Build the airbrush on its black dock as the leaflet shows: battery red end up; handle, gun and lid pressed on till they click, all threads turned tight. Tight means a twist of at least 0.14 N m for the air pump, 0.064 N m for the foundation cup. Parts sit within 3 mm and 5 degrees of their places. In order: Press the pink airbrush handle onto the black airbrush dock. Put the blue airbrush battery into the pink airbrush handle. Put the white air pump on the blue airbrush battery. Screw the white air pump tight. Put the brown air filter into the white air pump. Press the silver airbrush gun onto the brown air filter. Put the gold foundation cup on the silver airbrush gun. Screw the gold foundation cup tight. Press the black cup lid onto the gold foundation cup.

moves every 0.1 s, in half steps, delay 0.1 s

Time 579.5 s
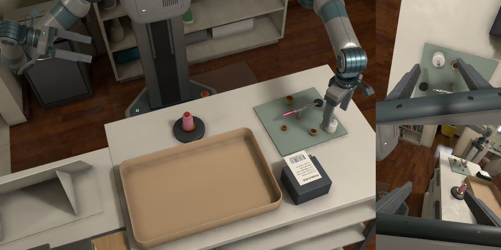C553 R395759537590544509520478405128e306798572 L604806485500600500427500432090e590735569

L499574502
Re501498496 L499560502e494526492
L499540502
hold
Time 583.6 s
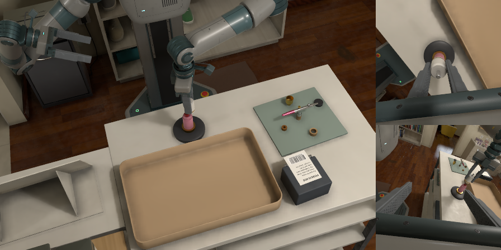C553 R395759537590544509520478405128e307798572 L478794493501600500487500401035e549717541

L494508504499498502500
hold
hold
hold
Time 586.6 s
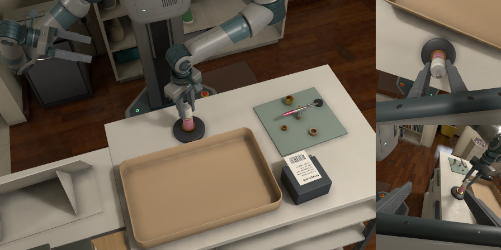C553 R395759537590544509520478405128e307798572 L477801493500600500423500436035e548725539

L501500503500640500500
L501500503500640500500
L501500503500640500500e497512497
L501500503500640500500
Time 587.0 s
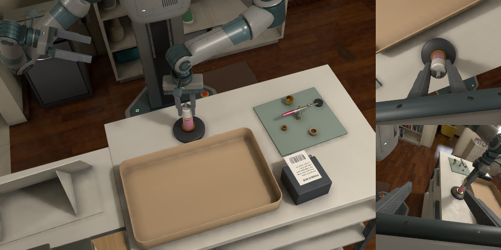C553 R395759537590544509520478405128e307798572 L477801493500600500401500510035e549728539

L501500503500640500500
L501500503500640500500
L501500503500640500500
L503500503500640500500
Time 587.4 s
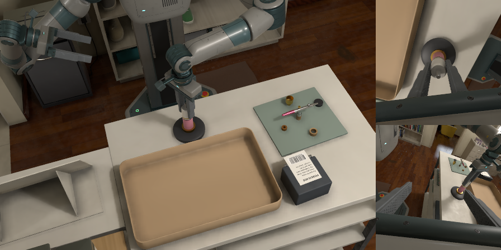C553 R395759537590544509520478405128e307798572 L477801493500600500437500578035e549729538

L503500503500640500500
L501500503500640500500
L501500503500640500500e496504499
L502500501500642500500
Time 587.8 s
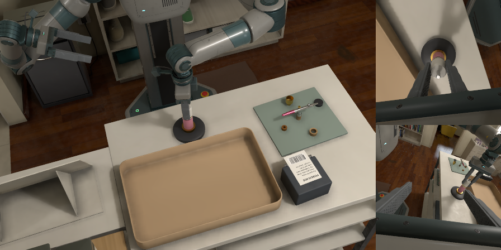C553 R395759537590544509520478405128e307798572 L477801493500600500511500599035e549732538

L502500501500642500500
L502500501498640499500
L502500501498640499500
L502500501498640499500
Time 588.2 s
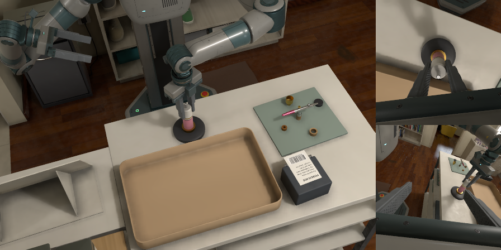C553 R395759537590544509520478405128e306798572 L477801493500600500579500561035e549732538

L502500501500632500500
L502500501500596500500
L502500501498554499500
hold
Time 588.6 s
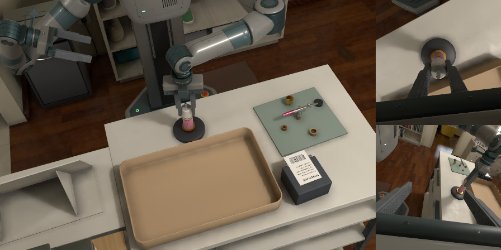C553 R395759537590544509520478405128e306798572 L477801493500600500600500493035e549734538

hold
hold
hold
L501498503500500500500
hold
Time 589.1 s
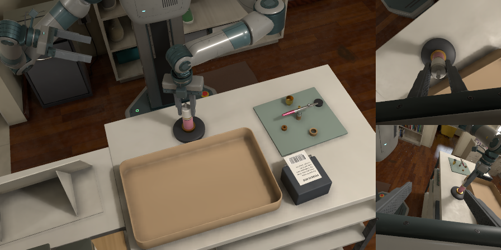C553 R395759537590544509520478405128e306798572 L477801493500600500599500483035e549734538

hold
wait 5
L501498503500500500511
hold
hold
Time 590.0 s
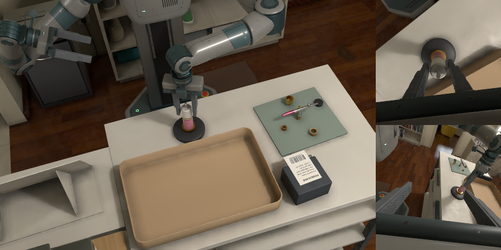C553 R395759537590544509520478405128e306798572 L477801493500600500599500484046e549734538

hold
L501498503500490500500
L501500503498452499500
L502500501498410499500
L501500503498380499500
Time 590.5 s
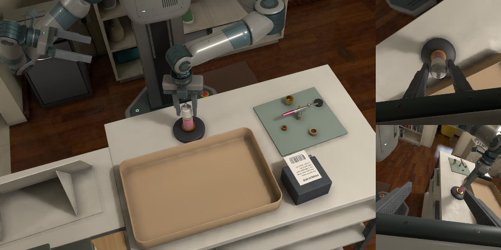C553 R395759537590544509520478405128e306798572 L477802493500600500600500497046e549734538

L501498503499368502500
L501498503499364502500
L501498503499362502500
L501498503500362500500
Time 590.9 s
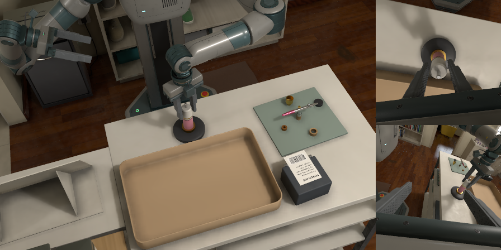C553 R395759537590544509520478405128e306798572 L477802493500600500576500565046e549733538

L501498503500362500500e494490498
L501498503500362500500
L501498503500362500500
L501498503500362500500
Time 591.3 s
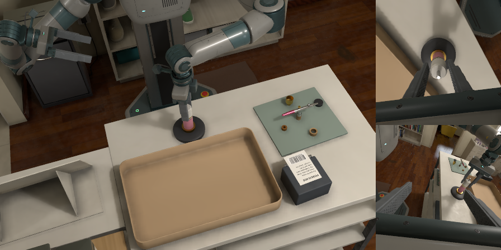C553 R395759537590544509520478405128e306798572 L477802493500600500508500600046e549732538

L501498503500362500500
L501498503498362499500
L501498503498362499500e497486501
L503498503498362499500
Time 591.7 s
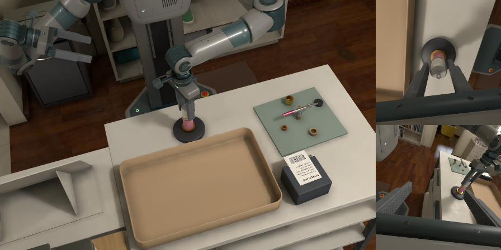C553 R395759537590544509520478405128e306798572 L477802493501600500436500577046e548731538

L501498503499362502500
L501498503499362502500
L503498503500362500500
L503498503500362500500
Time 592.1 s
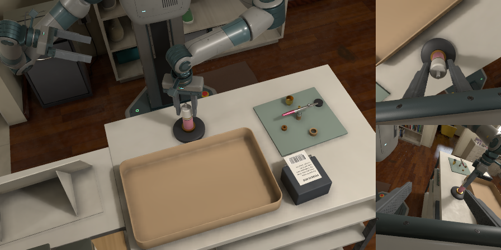C553 R395759537590544509520478405128e306798572 L477802493500600500400500509046e549729539

L501498503500362500500
L499498502500362500500
L501498503500362500500e492482499
L501498503500362500500
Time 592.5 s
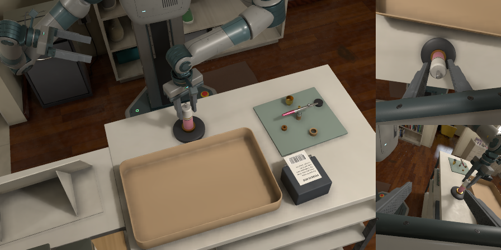C553 R395759537590544509520478405128e306798572 L477802493500600500423500436046e548727539

L501498503498372499500
L501498503500410500500
hold
L501498503500482500500
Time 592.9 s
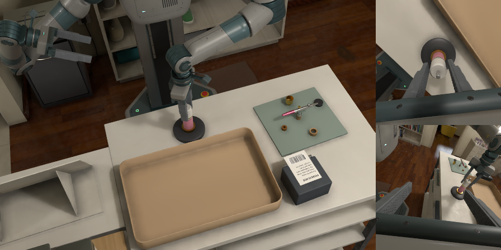C553 R395759537590544509520478405128e306798572 L477802493500600500477500403046e548724539

L501498503
hold
hold
L501498503500500500460
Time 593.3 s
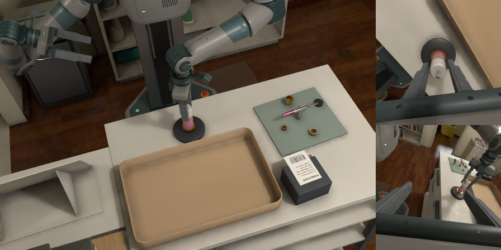C553 R395759537590544509520478405128e306798572 L477802493500600500481500402046e548723539

L501498503500500500460
L501498503500500500465
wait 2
L501498503500528500500
L501498503500570500500
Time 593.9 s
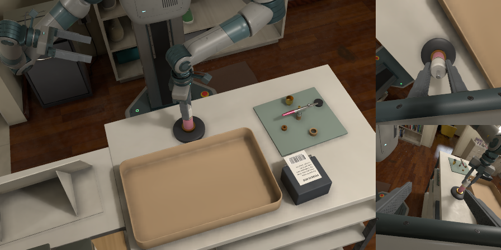C553 R395759537590544509520478405128e306798572 L477802493500600500481500402035e548723539

L501498503500608500500
L501498503500628500500
L501498503500634500500
L501498503500636500500
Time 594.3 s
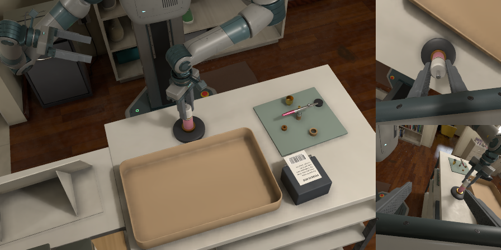C553 R395759537590544509520478405128e306798572 L477802493500600500438500422035e548725539

L501498503500638500500
L501498503500638500500
L501498503500638500500
L501498503500638500500e495508496
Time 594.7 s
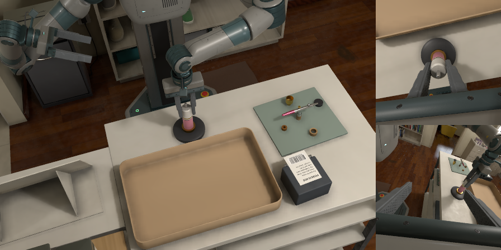C553 R395759537590544509520478405128e306798572 L477802493500600500401500488035e549728539

L501498503500638500500
L501498503500638500500
L501498503500638500500
L501498503500638500500
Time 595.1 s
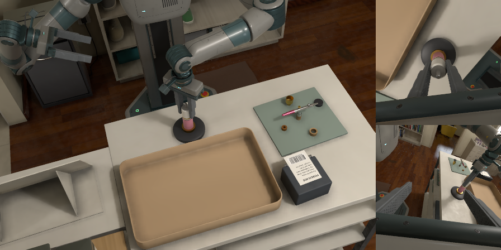C553 R395759537590544509520478405128e306798572 L477802493500600500421500561035e549730538

L501498503500638500500
L501498503500638500500
L501498503500638500500
L501498503500638500500
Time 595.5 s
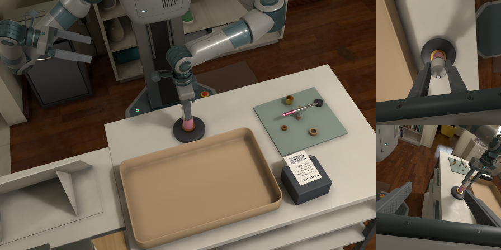C553 R395759537590544509520478405128e306798572 L477802493500600500487500599035e549732538

L501498503500638500500
L501498503500638500500e498502499
L501498503500638500500
L501498503500638500500
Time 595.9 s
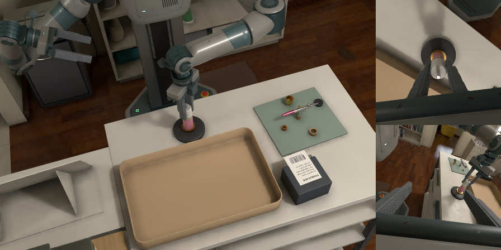C553 R395759537590544509520478405128e306798572 L477802493500600500560500580035e549733538

L501498503500638500500
L501498503500638500500
L501498503500612500500
L501498503500570500500
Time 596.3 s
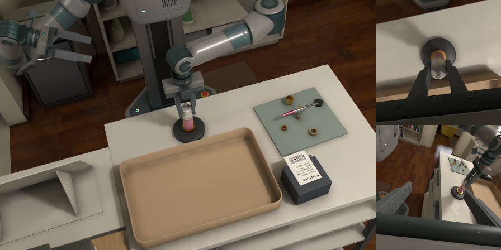C553 R395759537590544509520478405128e306798572 L477802493500600500599500514035e549734538

hold
hold
hold
hold
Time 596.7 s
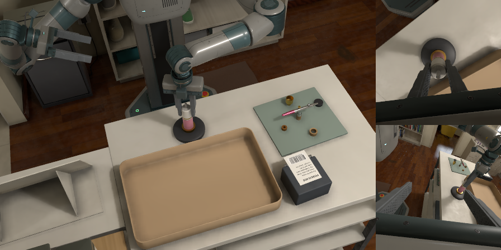C553 R395759537590544509520478405128e306798572 L477802493500600500599500484035e549735538

L501498503500500500511
hold
hold
hold
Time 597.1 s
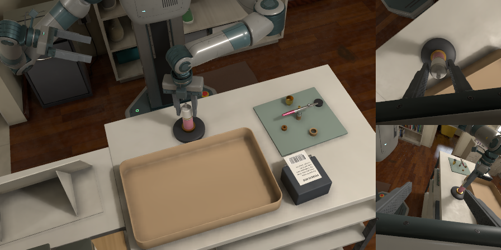C553 R395759537590544509520478405128e306798572 L477802493500600500599500484046e549735538

L501498503500490500500
L501498503498452499500
L501498503498412499500
L501498503500380500500
L501498503499368502500
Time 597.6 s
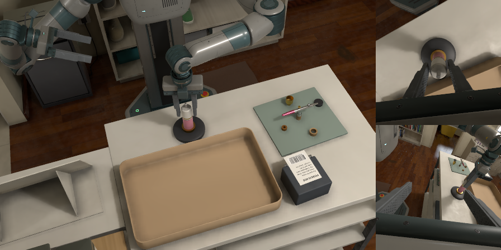C553 R395759537590544509520478405128e306798572 L477802493501600500600499505046e549734538

L501498503499364502500e496490499
L503498503500362500500
L503498503500362500500
L501498503500362500500
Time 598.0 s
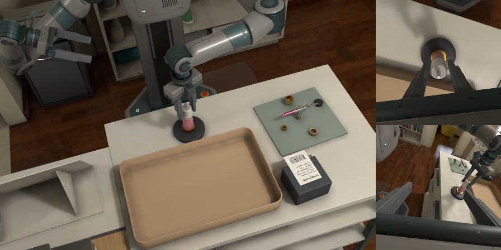C553 R395759537590544509520478405128e306798572 L477802493500600500569500572046e549733538

L501498503498362499500
L501498503498362499500
L501498503500362500500
L501498503499362502500
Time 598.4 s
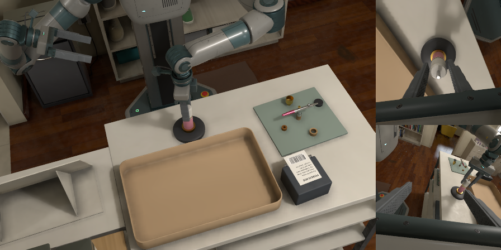C553 R395759537590544509520478405128e306798572 L477802493501600500499500600046e549732538

L501498503499362502500
L501498503500362500500e499486502
L501498503500362500500
L501498503500362500500
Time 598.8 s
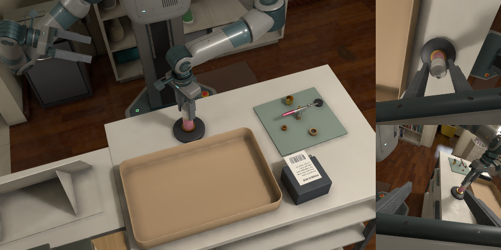C553 R395759537590544509520478405128e306798572 L477802493500600500429500570046e549731538

L501496503498362499500
L501498503498362499500
L501498503500362500500
L501498503500362500500
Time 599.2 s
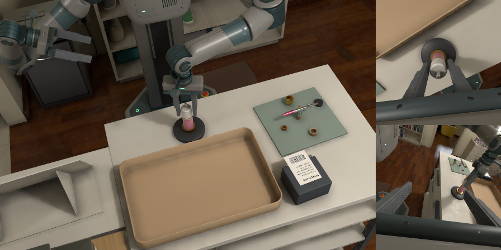C553 R395759537590544509520478405128e306798572 L477802493500600500400500499046e549728539

L501498503500362500500
L501498503500362500500
L501498503500364500500
L501498503500372500500
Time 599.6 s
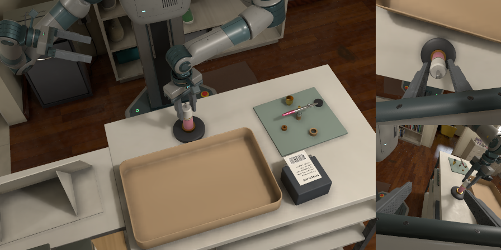C553 R395759537590544509520478405128e306798572 L477802493500600500429500429046e548727539

L501498503500410500500e494486500
hold
L503498503500482500500
hold
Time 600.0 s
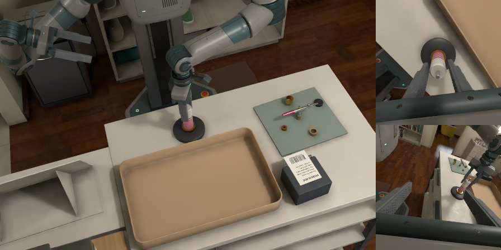C553 R395759537590544509520478405128e306798572 L477802493500600500479500402046e548724539

hold
L501498503500500500460
L501498503500500500460
L501498503500500500465
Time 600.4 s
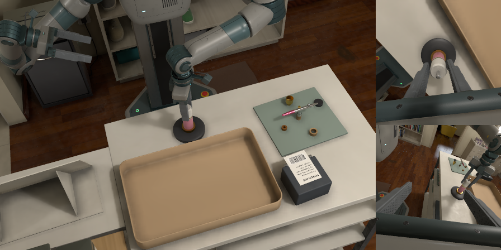C553 R395759537590544509520478405128e306798572 L477802493500600500481500402035e548724539

hold
hold
L501498503498528499500
L501498503500570500500
L501498503500608500500
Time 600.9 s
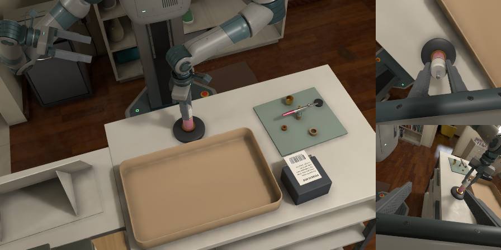C553 R395759537590544509520478405128e306798572 L477802493500600500474500403035e548724539

L501498503500628500500
L501498503500634500500
L501498503500636500500
L501498503500638500500
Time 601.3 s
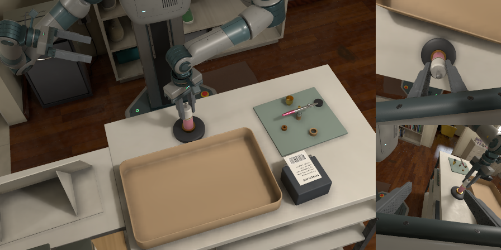C553 R395759537590544509520478405128e306798572 L477802493500600500418500443035e548727539

L501498503500638500500
L501498503500638500500
L501498503500638500500e497512497
L501498503500638500500
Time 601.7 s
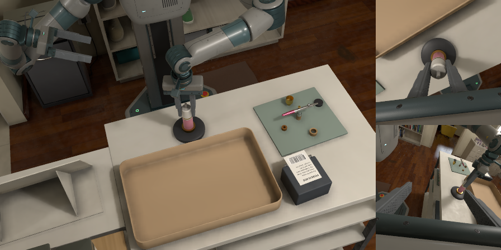C553 R395759537590544509520478405128e306798572 L477802493501600500401501517035e548729538

L501498503500638500500
L501498503500638500500
L503498503500638500500
L503498503500638500500
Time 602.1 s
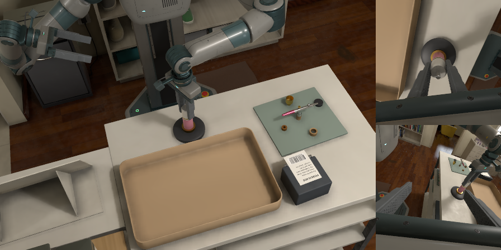C553 R395759537590544509520478405128e306798572 L477802493500600500442501582035e549731538

L503498503500638500500
L503498503500638500500e498502499
L503498503500638500500
L501498503500638500500
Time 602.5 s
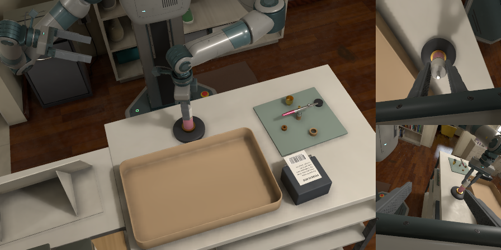C553 R395759537590544509520478405128e306798572 L477802493500600500516501599035e549733538

L501498503501638498500
L501498503501638498500
L501498503500638500500
L502498501500638500500
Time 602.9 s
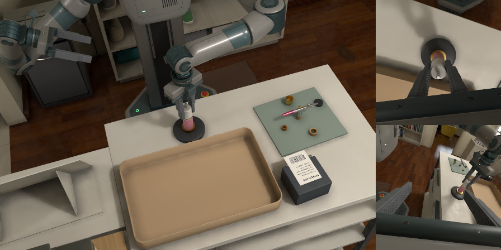C553 R395759537590544509520478405128e306798572 L477802493500600500581500559035e549733538

L502498501500638500500
L502498501500610500500
L502498501500568500500
hold
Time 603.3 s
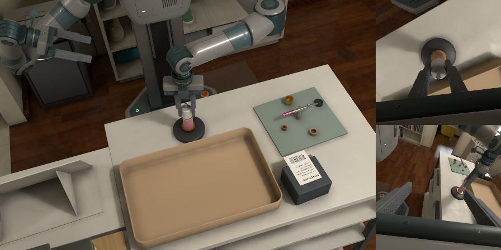C553 R395759537590544509520478405128e306798572 L477802493500600500600500492035e549735538

hold
hold
hold
L501498503498500499511
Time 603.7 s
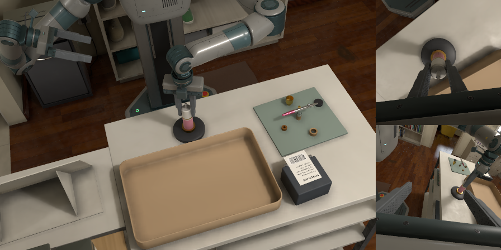C553 R395759537590544509520478405128e306798572 L477802493500600500599500484035e549735538

hold
L501498503
L501498503500500500500
L501498503500490500500
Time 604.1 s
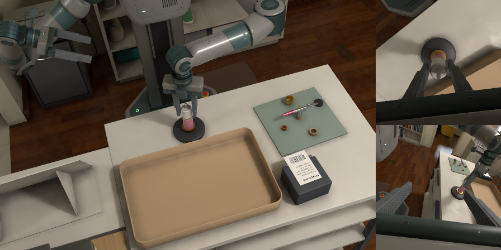C553 R395759536590544509520478405128e306798572 L477802493500600499599500484046e549735538

L501498503500452500500
L501498503500410500500
L501498503500380500500e494490498
L501498503500368500500
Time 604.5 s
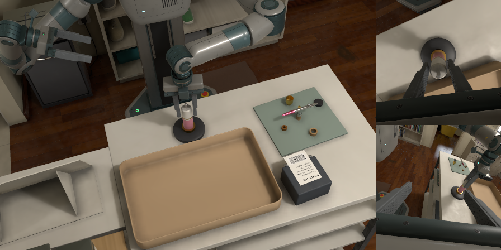C553 R395759537590544509520478405128e306798572 L477802493500600500599500514046e549735538

L501498503500364500500
L501498504499364502500
L501498503499362502500
L503498503500362500500
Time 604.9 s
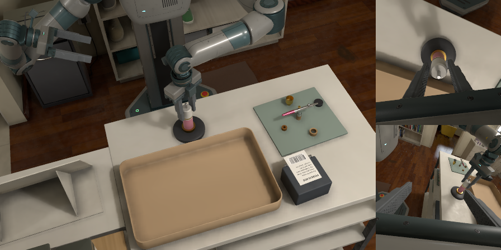C553 R395759537590544509520478405128e306798572 L477802493500600500562500578046e549733538

L503498503500362500500
L501498503500362500500
L501498503500362500500
L501498503498362499500e499486502
